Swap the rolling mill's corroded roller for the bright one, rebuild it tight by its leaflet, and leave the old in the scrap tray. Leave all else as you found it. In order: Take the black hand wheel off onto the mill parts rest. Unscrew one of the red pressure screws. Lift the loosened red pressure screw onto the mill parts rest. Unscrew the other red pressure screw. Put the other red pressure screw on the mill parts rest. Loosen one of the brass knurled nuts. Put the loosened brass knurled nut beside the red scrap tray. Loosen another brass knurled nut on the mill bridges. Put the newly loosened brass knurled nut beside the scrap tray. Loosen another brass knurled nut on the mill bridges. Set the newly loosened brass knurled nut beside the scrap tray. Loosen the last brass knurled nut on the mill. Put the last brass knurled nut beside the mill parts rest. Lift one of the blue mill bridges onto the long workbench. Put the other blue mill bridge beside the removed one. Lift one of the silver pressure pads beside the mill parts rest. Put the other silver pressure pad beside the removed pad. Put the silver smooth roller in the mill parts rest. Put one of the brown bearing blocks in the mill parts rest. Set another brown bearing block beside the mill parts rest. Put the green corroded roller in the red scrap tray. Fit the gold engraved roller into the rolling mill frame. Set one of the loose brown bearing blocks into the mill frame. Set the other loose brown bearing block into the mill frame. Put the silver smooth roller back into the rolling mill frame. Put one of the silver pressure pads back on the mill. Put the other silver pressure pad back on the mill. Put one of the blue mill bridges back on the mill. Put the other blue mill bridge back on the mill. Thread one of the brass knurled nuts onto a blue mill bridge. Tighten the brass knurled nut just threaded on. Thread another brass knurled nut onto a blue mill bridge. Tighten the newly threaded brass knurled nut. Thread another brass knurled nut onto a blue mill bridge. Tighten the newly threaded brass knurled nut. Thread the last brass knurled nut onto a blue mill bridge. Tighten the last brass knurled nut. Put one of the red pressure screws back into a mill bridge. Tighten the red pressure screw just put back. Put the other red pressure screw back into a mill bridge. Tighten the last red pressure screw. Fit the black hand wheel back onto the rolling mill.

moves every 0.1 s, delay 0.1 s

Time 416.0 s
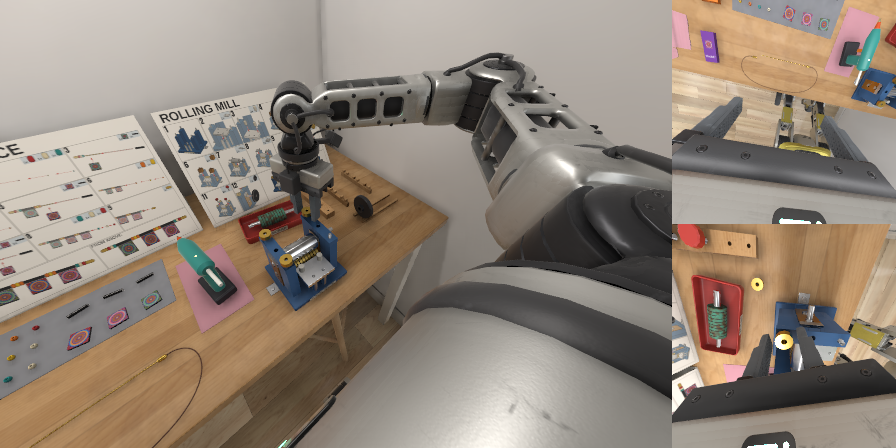C546 R484590337500600500590500457036e556532338 L412535252500600500576500565110e391499185 E460546

R500501500500446500500
R499500500500446500500e499499500
R500500500500446500500
R500499500500446500500
R500500500500446500500
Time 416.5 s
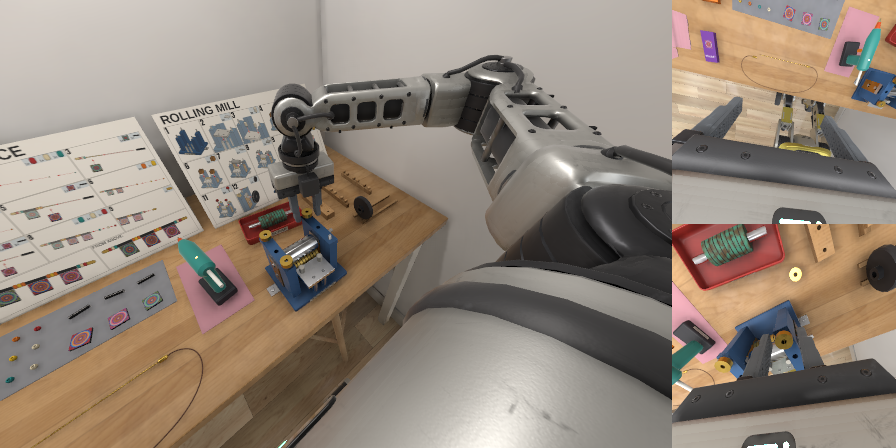C546 R484591337500600500584500554036e556532338 L412536252500600500576500565110e391499185 E460546

R500500500500446500500e499499500
R500500500500446500500
R500500500500446500500
R500500500500446500500
R500500500500447500500
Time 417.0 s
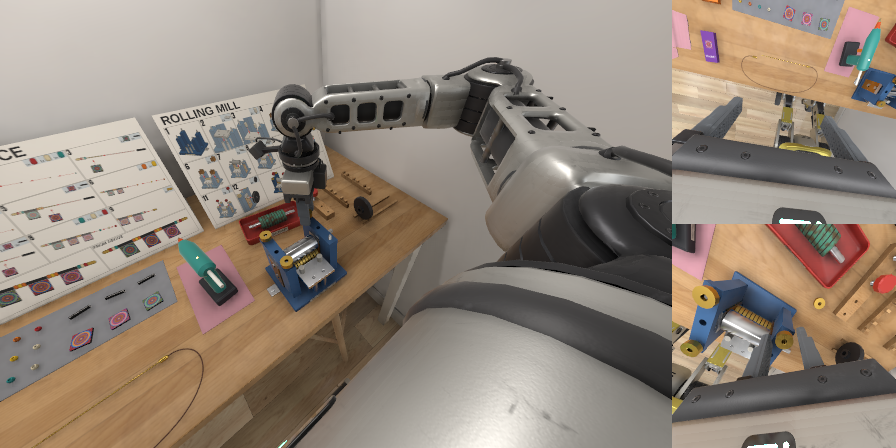C546 R484591337500600500499500600036e556533338 L412536252500600500576500565110e391499185 E460546

R500500500500447500500e500498500 Le501500500
R500500500500446500500
R500500500500446500500
R500500500500446500500
R500500501500446500500
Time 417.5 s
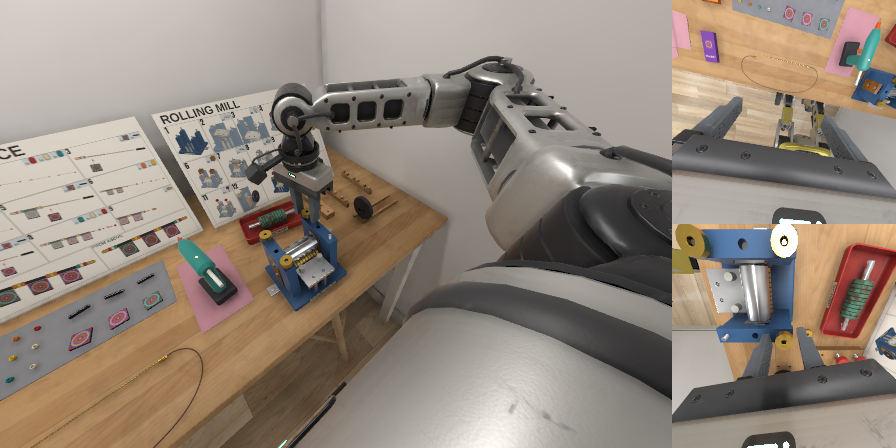C546 R484590337500600500415500552036e556533338 L412535252500600500576500565110e391498185 E460546

R500500500500446500500e500498500 Le501500500
R500500500500446500500
R500500500500446500500
R500500500500446500500
R501500500500446500500
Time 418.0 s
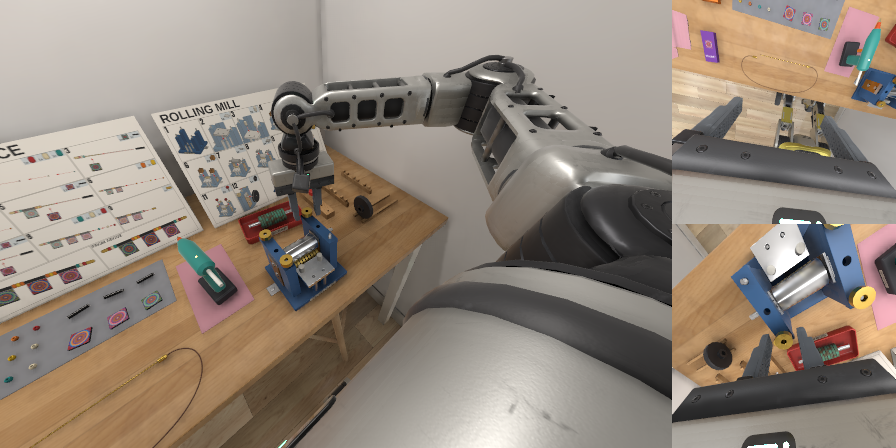C546 R484590337500600500416500446036e556533338 L412535252500600500576500565110e392498185 E460546

R500500500501446500500e500498500
R500500500501450500500 Le499503501
R500500500500468500500
hold
hold
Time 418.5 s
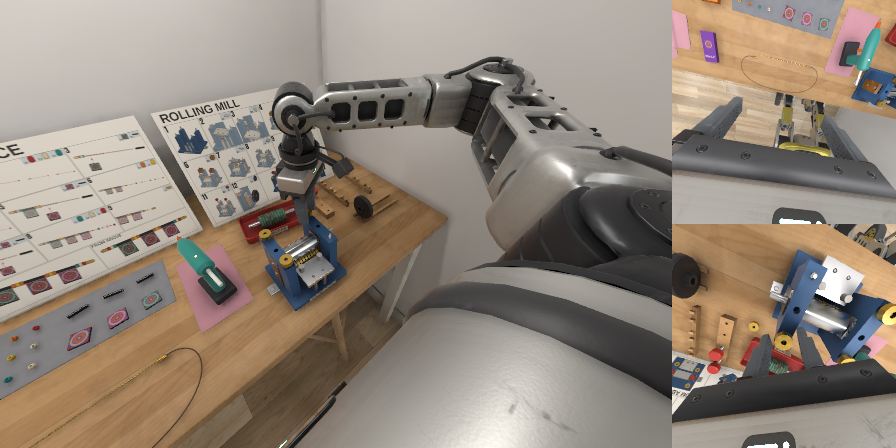C546 R484590337500600500478500402036e557533338 L412535252500600500576500565110e391498185 E460546

hold
R500500500500523500465e498498500
R500500500500545500500
R500500500500553500500
R500500500500554500500e498499500
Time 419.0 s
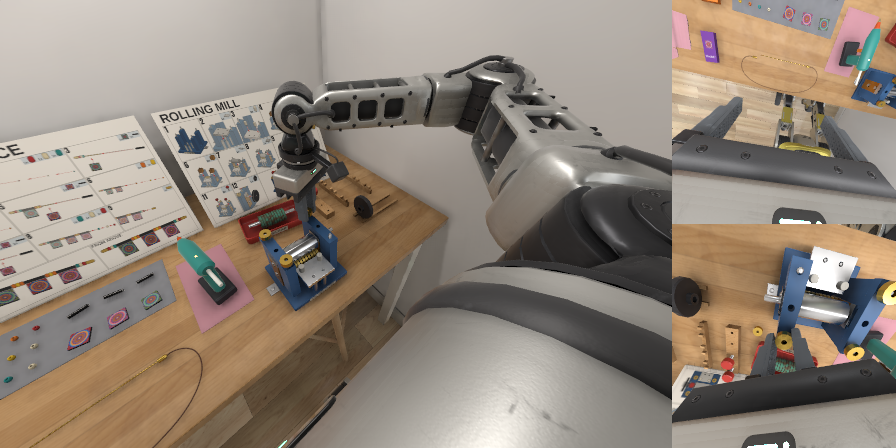C546 R484590337500600500449500414022e556532338 L412535252500600500576500565110e391498185 E460546

R500500500500554500500
R500500500500554500500
R500500500500554500500e500498500
R500500500500554500500
R500500501500554500500
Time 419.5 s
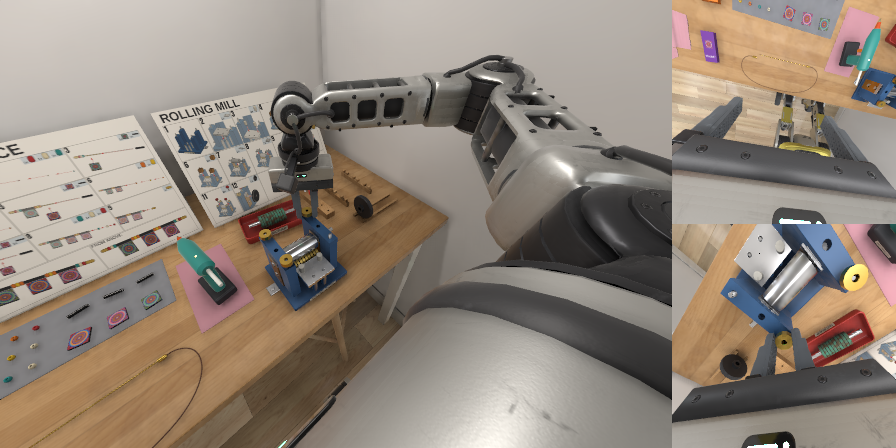C546 R484590337500600500400500498022e556532338 L412535252500600500576500565110e391498185 E460546

R500500501500554500500
R500500500500554500500
R500500500500554500500e500498500
R501500500500554500500
R501500500500554501500
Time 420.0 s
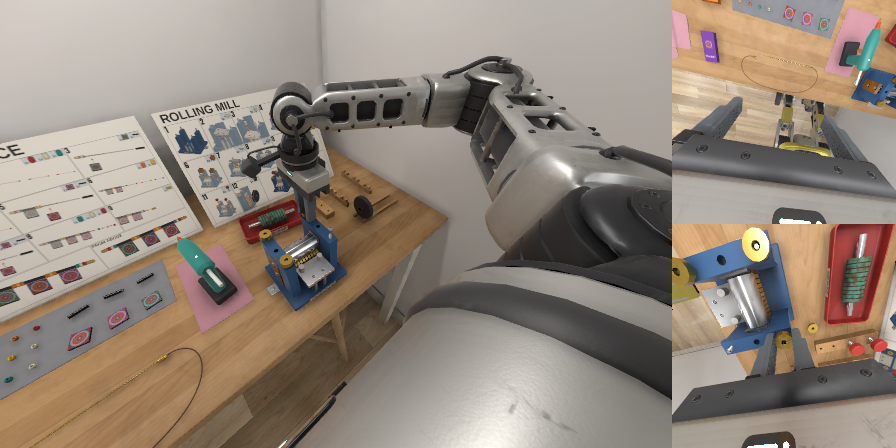C546 R484590337500600500446500584022e556532338 L412535252500600500576500565110e391499185 E460546

R501500500500554500500
R501500500500554500500e499498500
R501500500500554500500
R501500500500554500500
R501500500500554500500e500498499
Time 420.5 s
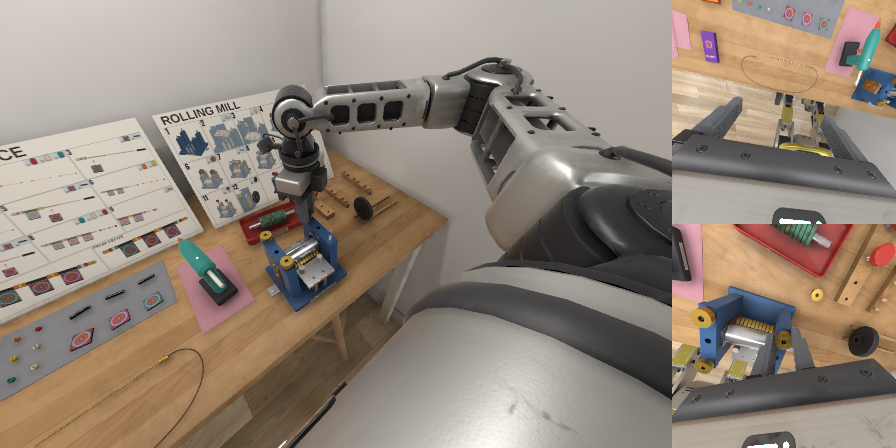C546 R484591337500600500543500591022e556533338 L412536252500600500576500565110e391499185 E460546

R501500500500554500500
R501500500500554500500
R500500499500554500500
R500500499500554500500
R500500499500554500500e501497500
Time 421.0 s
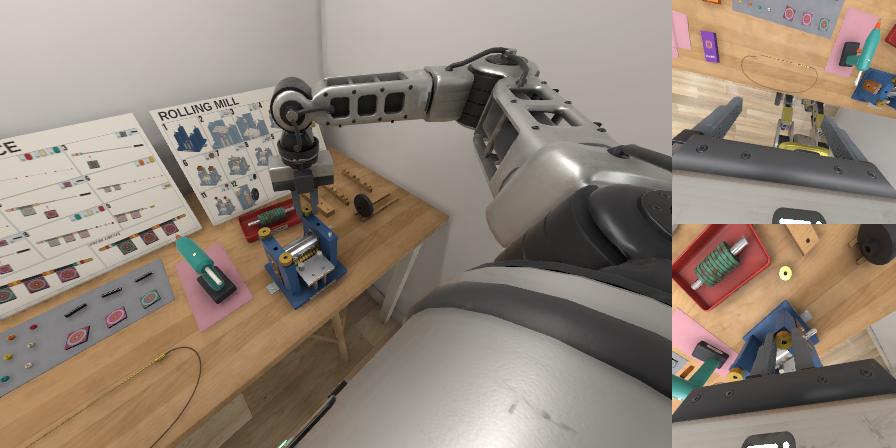C546 R484589337500600500599500511022e556530338 L412533252500600500576500565110e392498185 E460546

R500500499500554500500
R500500500500554501500
R500500500500554501500
R500500500500551500500
R500500500500532500500
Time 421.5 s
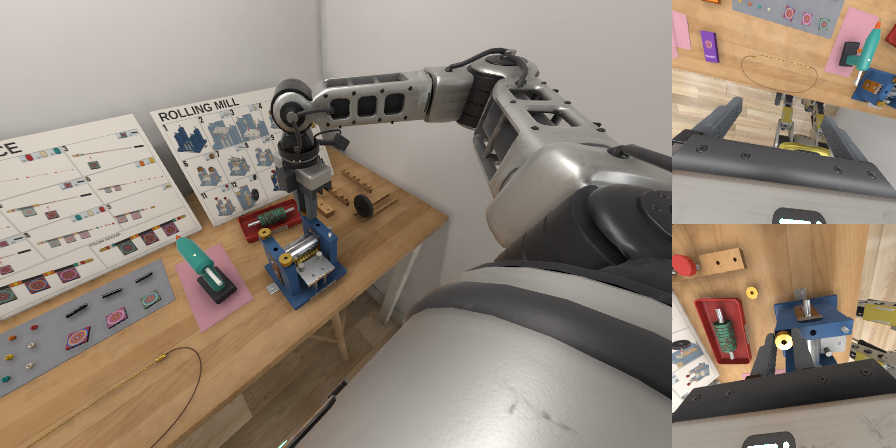C546 R484589337500600500562500422022e556530338 L412534252500600500576500565110e391498185 E460546

hold
hold
hold
R500500500500478500514
R500500500500455500500e500497500
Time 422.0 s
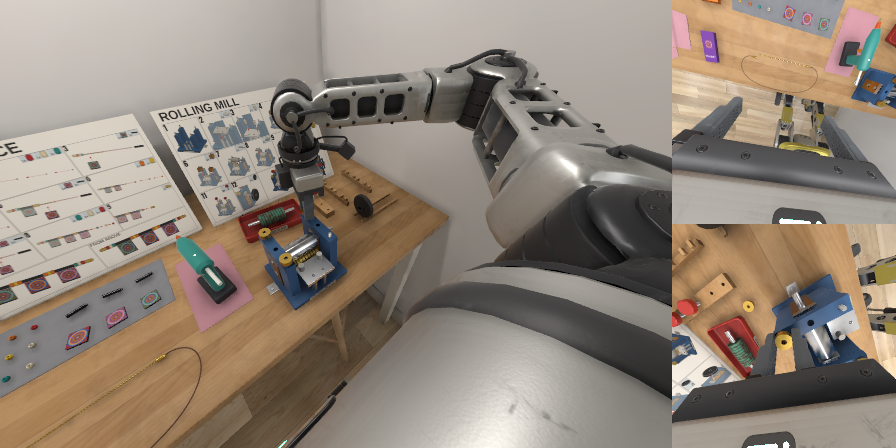C546 R484589337500600500538500407022e556531338 L412534252500600500576500565110e391498185 E460546

R500500500500446500500
R500500500500446500500
R500500500500446500500
R500500500500446500500
R500500500500446500500
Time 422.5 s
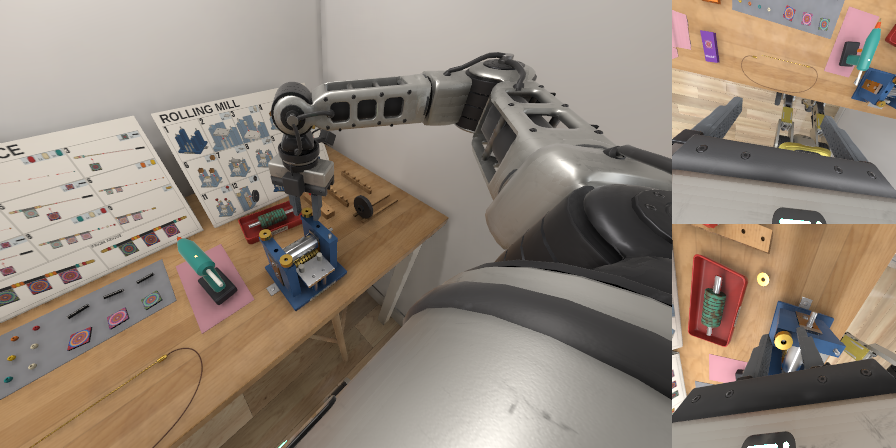C546 R484590337500600500597500476036e556532338 L412535252500600500576500565110e391498185 E460546

R500500500500446500500e499499500
R500500500500446500500
R500500500500446500500
R500500500500446500500
R500500500500446500500e499499500
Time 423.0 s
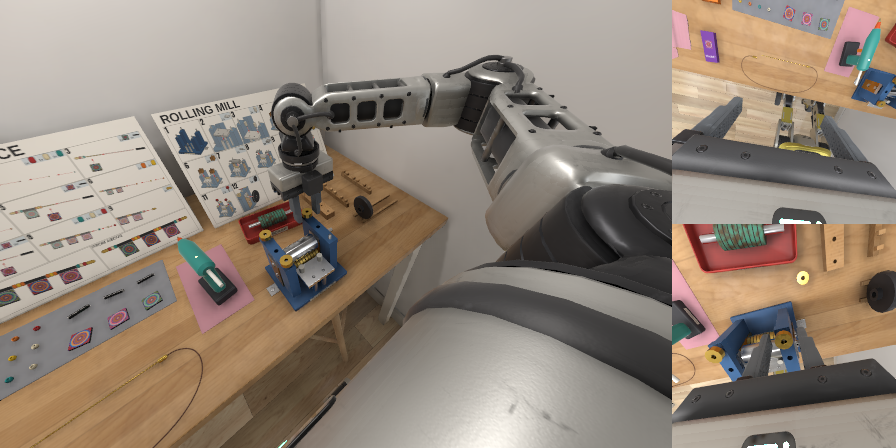C546 R484591337500600500572500570036e556532338 L412535252500600500576500565110e391499185 E460546

R500500500500446500500
R500500500500446500500
R500500500500446500500
R500500500500446500500e500499500
R500500500500446500500
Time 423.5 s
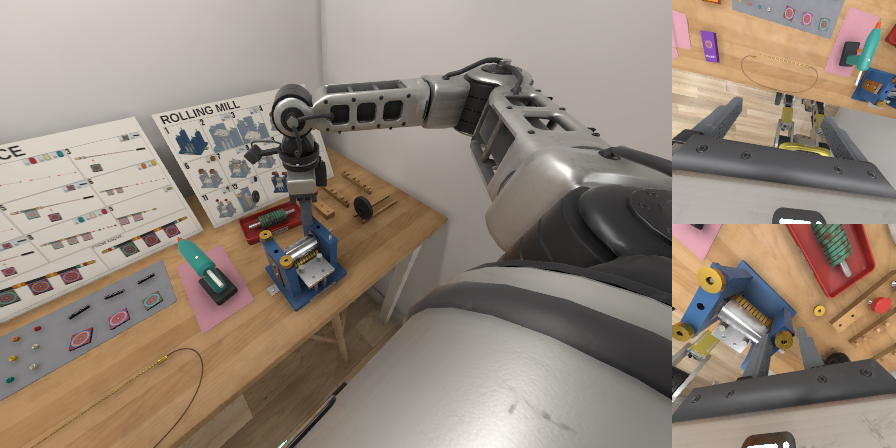C546 R484591337500600500478500598036e556533338 L412536252500600500576500565110e391499185 E460546

R500500500500446500500
R500500500500447500500
R500500500500447500500
R500500500500446500500e501497499
R500500500500446500500
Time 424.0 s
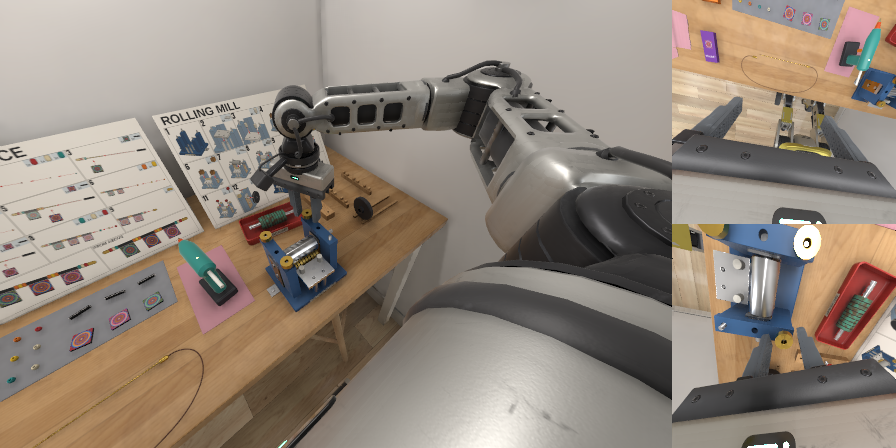C546 R484591337500600500406500534036e556534338 L412536252500600500576500565110e391499185 E460546

R500499500500446500500
R500499500500446500500
R500501500500446499500
R500500500500446500500e500498500
R500500500500446500500
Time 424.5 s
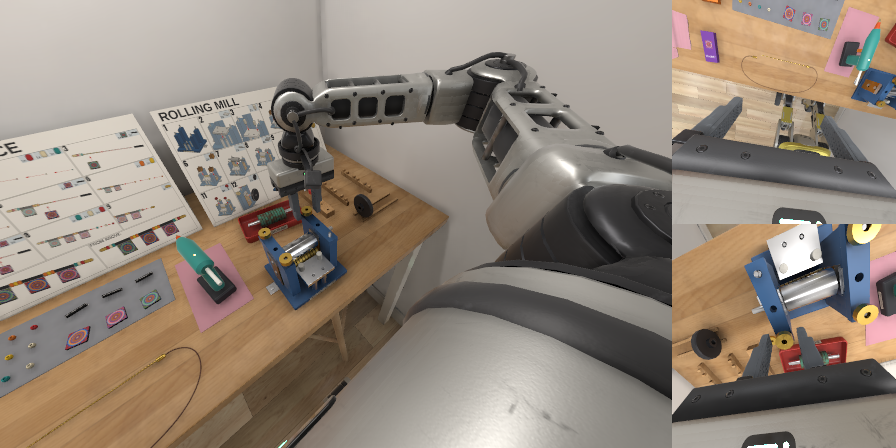C546 R484589337500600500429500430036e556531338 L412534252500600500576500565110e391498185 E460546

R500500500500450500500
R500501500500468500500
hold
hold
hold
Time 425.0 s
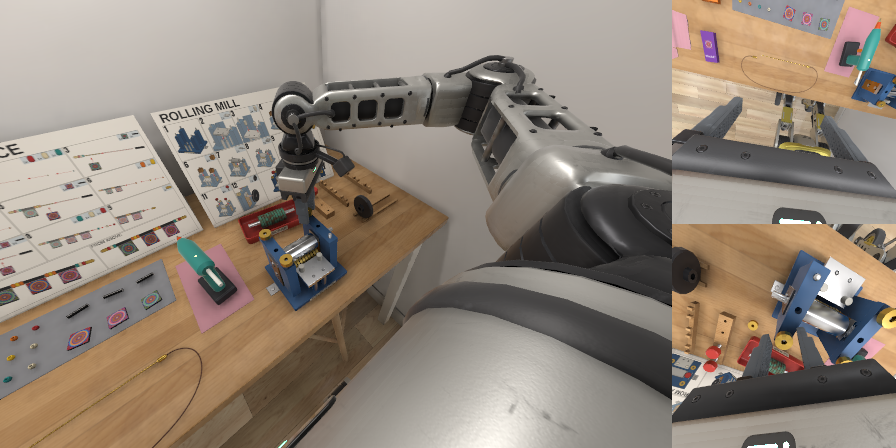C546 R484590337500600500480500402036e556532338 L412535252500600500576500565110e391498185 E460546

R500500500500523500464
R500500500500545500500
R500500500500553500500e498498500
R500500500500554500500
R500500500500554500500
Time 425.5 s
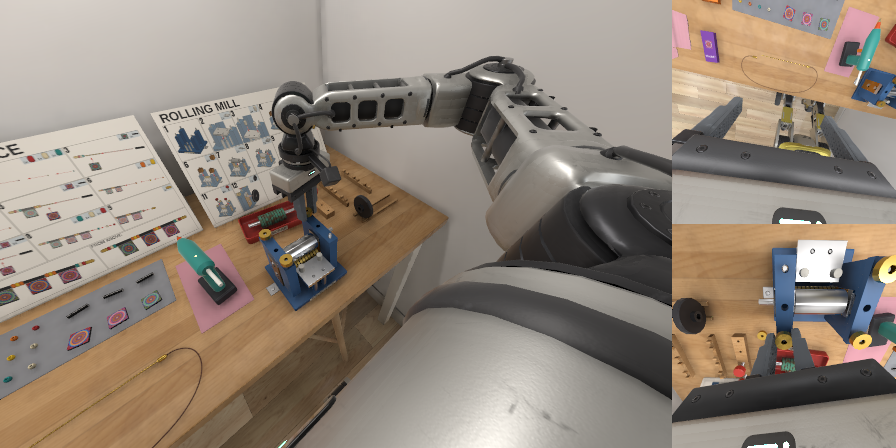C546 R484590337500600500433500426022e556532338 L412535252500600500576500565110e391498185 E460546

R500500500500554500500
R500500500500554500500e499498500
R500500500500554500500
R500500500500554500500
R500500500500554500500
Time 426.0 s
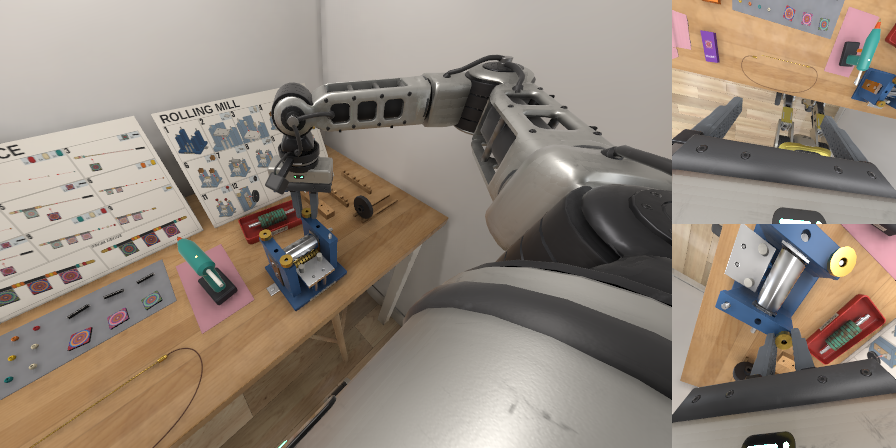C546 R484590337500600500402500518022e556532338 L412535252500600500576500565110e391499185 E460546

R500500500500554500500e499499500
R500500500500554500500
R500499500500554500500
R500499500500554501500e500499500
R500499500500554501500
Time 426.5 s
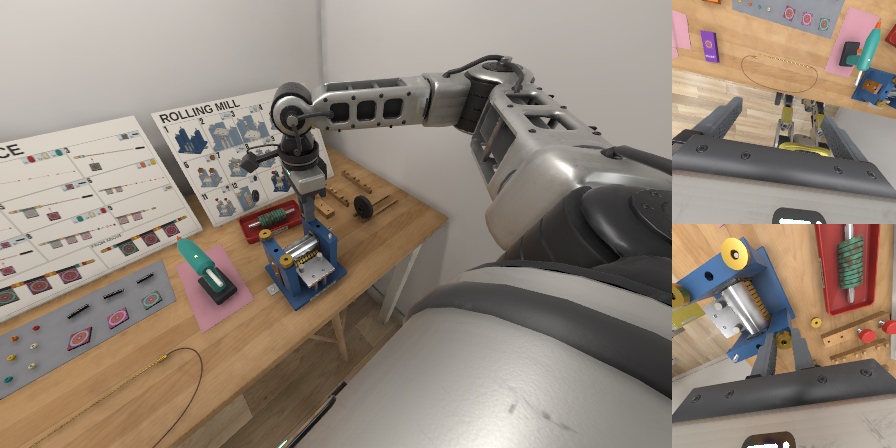C546 R484590337500600500464500593022e556532338 L412535252500600500576500565110e391498185 E460546

R500499500500554500500
R500499500500555500500e500497499
R500499500500555500500
R500499500500554500500
R500499500500554500500
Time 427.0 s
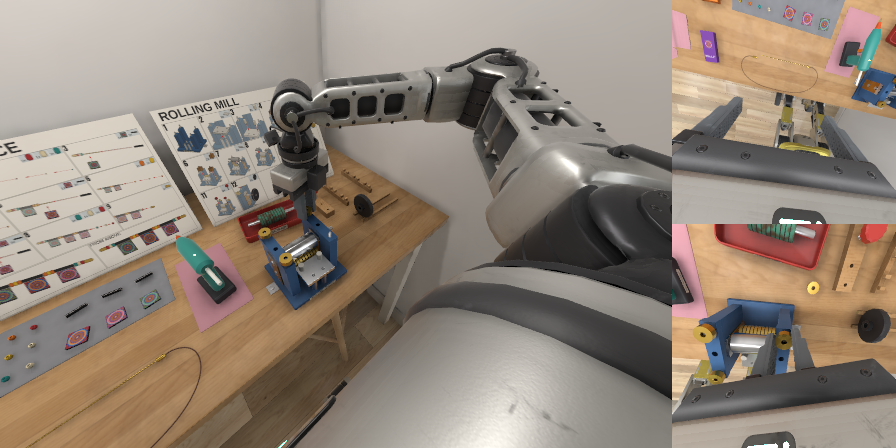C546 R484589337500600500561500580022e556530338 L412534252500600500576500565110e392498185 E460546

R500499500500554500500
R500499500500554500500
R500499500500554500500e502496500
R500499500500554500500
R500499500500554500500
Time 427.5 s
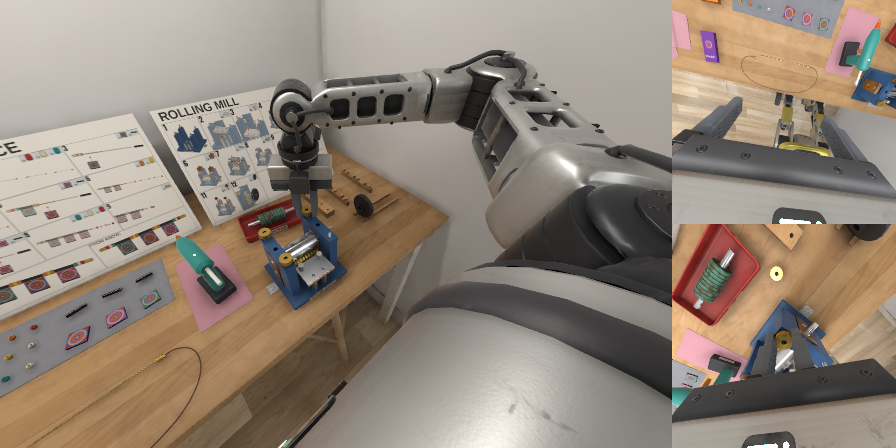C546 R484590337500600500600500491022e556531338 L412534252500600500576500565110e391498185 E460546

R500499500500554500500
R500499500500554500500
R500499500500550500500
R500499500500532500500
Re499497500
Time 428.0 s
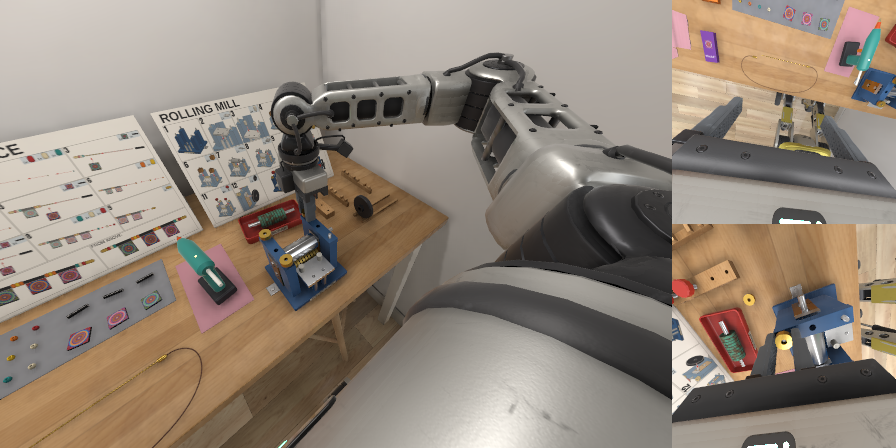C546 R484590337500600500547500412022e556532338 L412535252500600500576500565110e391498185 E460546

hold
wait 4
R500498500
hold
hold
R500498500500478500515
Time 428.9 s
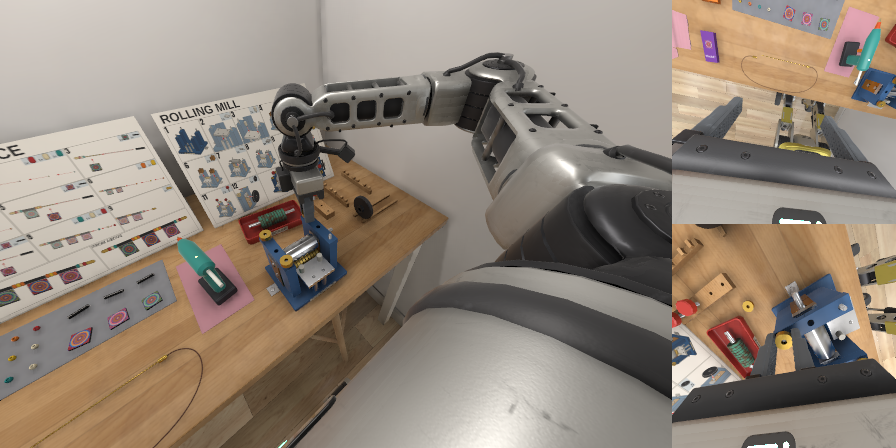C546 R484591337500600500538500407022e556532338 L412535252500600500576500565110e391499185 E460546

R500498500500455500500
R501499500500446500500
R501501500500446500500e501499500
R500501499500446500500
R500501499500446500500
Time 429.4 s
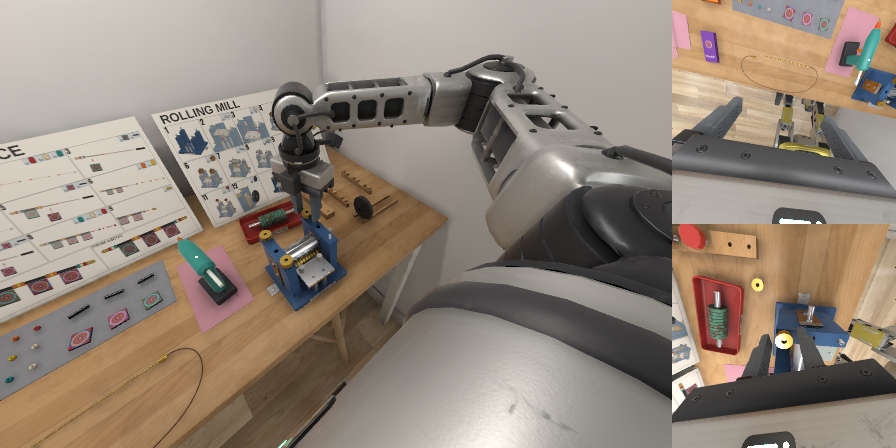C546 R484591337500600500590500456037e556532338 L412536252500600500576500565110e391499185 E460546

R500500500500446500500
R500500501500446500500
R500500500500446500500e500498499
R500500500500446500500
R500499500500446500500
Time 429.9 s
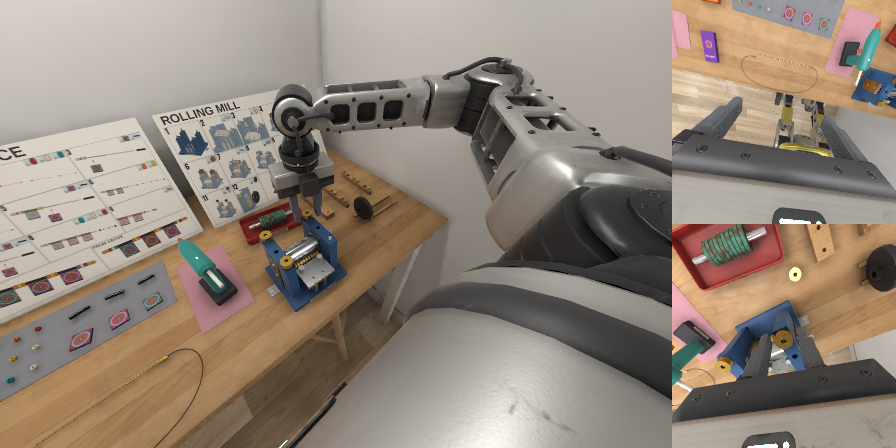C546 R484590337500600500584500554037e556531338 L412535252500600500576500565110e391498185 E460546

R500499500500446500500
R500501500500446500500
R500501500500446500500e500497500
R500500500500446500500
R500499500500446500500
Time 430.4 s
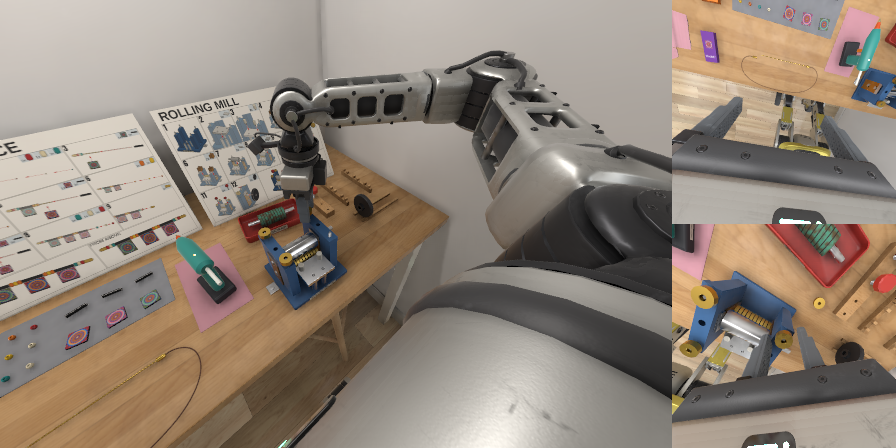C546 R484589337500600500499500600037e556531338 L412534252500600500576500565110e391498185 E460546

R500500500500446500500
R500500500500447500500
R500500500500447500500
R500500500500446500500e500499500
R500500500500446500500
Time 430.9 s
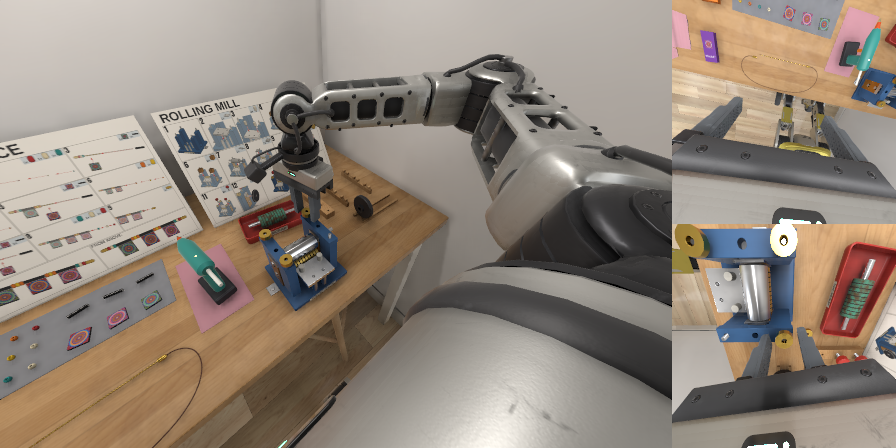C546 R484590337500600500415500552037e556532338 L412535252500600500576500565110e391498185 E460546

R500500500500446500500
R500500500500446500500
R500500500500446500500
R500500500500446500500e500498500 Le501500500
R500500500500446500500
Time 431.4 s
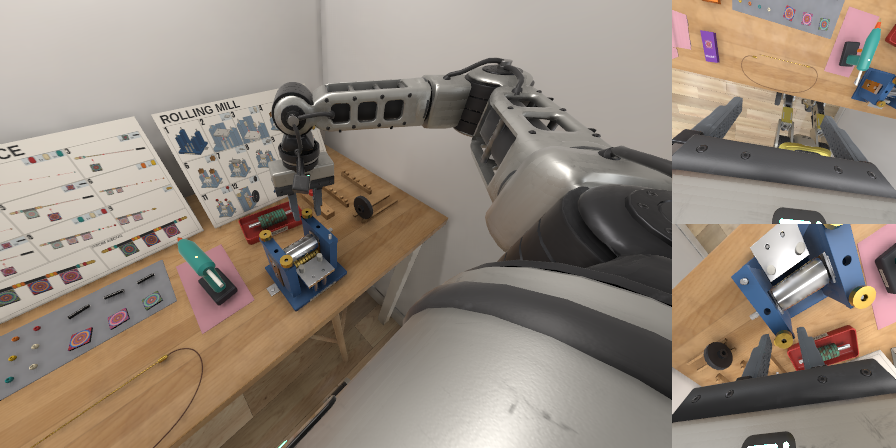C546 R484590337500600500411500455037e556533338 L412535252500600500576500565110e391499185 E460546

R500500500500446500500
R500500500500450500500
R500500501501469500500
R500500500501489500500
R500500500500498500500
